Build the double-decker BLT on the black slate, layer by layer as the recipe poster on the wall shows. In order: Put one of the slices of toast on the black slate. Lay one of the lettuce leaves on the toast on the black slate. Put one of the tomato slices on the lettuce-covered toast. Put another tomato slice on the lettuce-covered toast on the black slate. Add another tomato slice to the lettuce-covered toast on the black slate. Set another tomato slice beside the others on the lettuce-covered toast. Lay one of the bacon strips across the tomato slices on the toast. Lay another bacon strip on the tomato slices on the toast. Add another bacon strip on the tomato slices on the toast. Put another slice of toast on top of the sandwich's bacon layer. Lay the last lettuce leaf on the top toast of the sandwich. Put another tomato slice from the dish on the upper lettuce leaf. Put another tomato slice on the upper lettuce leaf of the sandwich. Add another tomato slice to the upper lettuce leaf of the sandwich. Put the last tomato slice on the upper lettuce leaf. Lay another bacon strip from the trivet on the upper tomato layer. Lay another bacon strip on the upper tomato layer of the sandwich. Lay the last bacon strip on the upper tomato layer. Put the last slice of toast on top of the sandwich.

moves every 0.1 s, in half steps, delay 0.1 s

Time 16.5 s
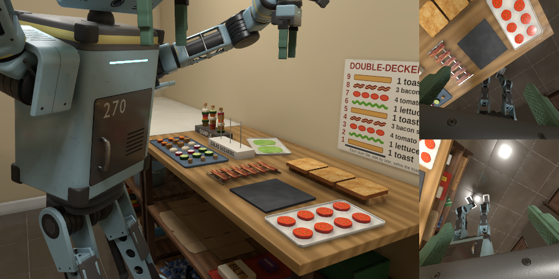C515 R475498416500600500456500410110e401452396 L551506498500600500457500410110e530486564

B487500455
B490500463
B492500473
B495500483
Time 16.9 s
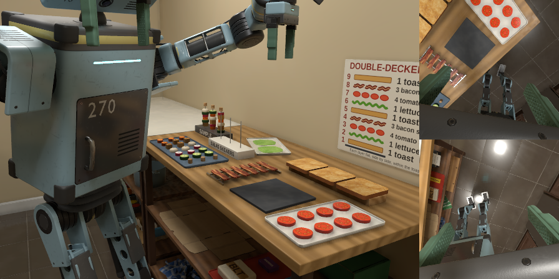C515 R460498413500600500446500416110e387452400 L546506486500600500447500415110e531486555

hold
hold
hold
hold
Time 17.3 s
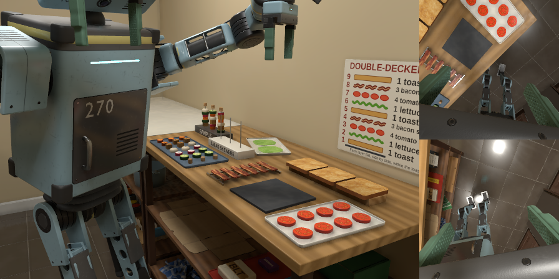C515 R458498412500600500445500417110e382452402 L545507484500600500446500416110e531486552

hold
hold
hold
hold
L504504501501510498500e497492505
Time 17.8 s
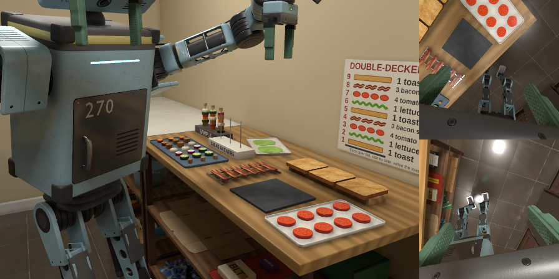C515 R458498412500600500445500417110e382452402 L545506484500600500446500416110e531486553

L505508503503520495500e496484507
L507512504505528494500e493480511
L511518503505534494460e493478511
L514520504506536492460e491476513
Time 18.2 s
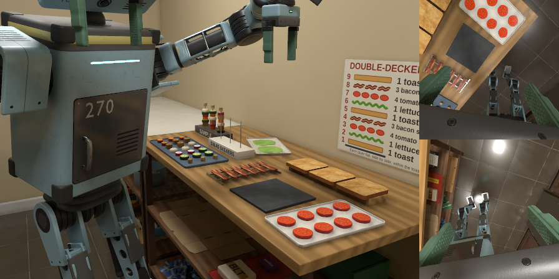C515 R458498412500600500445500417110e382452402 L546508484503600502435503424110e530483554

L516526504506536492460e491478513
L516522504507536494460e492482509
L516524506508536493465e499498504
L518528505508536493500e505510503
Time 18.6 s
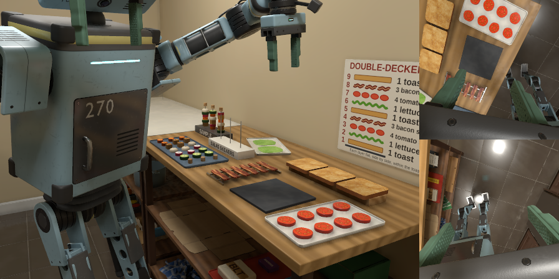C515 R458498412500600500445500417110e382452402 L550514485510599505415511448053e529479556

L518528505508536493500e506512505
L521530506509536495500e505512503
L521532506511536495500
L521532506511536495500
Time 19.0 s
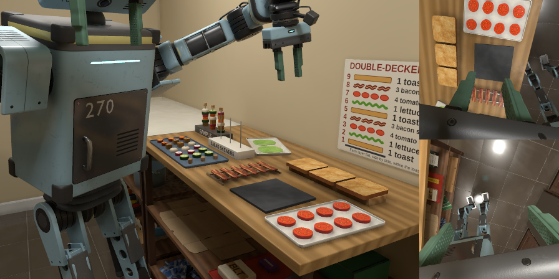C515 R458498412500600500445500417110e382451402 L554520487516598508405518474040e530482557

L521534506511536495500
L523534506511536495500
L523534506511534497500
L521534506513534496500
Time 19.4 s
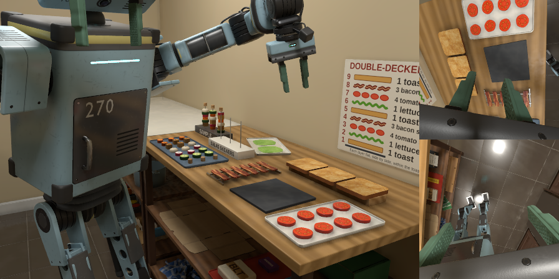C515 R458498412500600500445500417110e382451402 L559528488523597511403523503040e531485557

L523534506513536496500
L523534506513536496500
L523534508513534496500e502508501
L523536508516534497500
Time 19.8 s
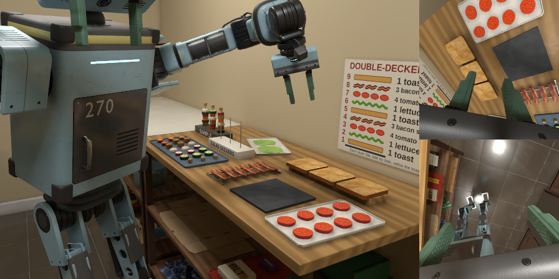C515 R458498412500600500445500417110e382451402 L563534489528595514407523528040e532488557

L523536506516534497500
L523538506516534497500
L525534507516534497500
L525536507516532499500
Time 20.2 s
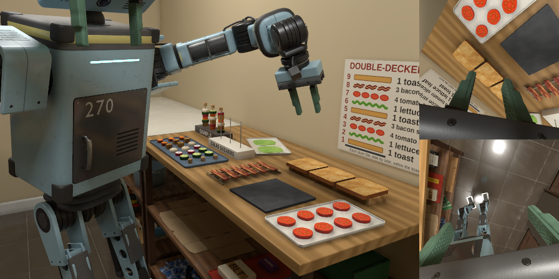C515 R458498412500600500445500417110e382451402 L568542491534592517418520554040e533491557

L523536508518532499500
L523536506518534499500
L525536505518534499500
L525536507518532499500
